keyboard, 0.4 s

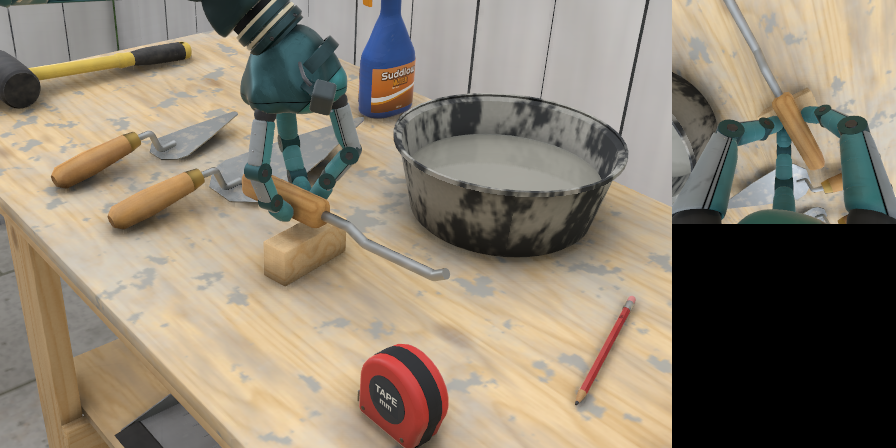R -20 410 750, 12 99 -10, -98 13 17, 17, tips 0 -10 149, 27 16 153, -7 4 152. Camera 488, 1 51 86, 100 -2 0

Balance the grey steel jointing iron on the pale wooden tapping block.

> a3 f10 s3 j1 x15
